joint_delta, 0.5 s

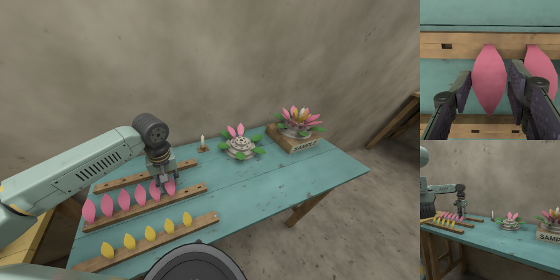R joints -78 101 75 133 72 94 116, 555 58 890, 0 0 -100, -12 99 0, 41. Torso joints 611. Base. Camera 238 -20 1349, 73 -18 -65, -24 -97 0

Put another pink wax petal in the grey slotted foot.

R499499499500500500500496 B500500500
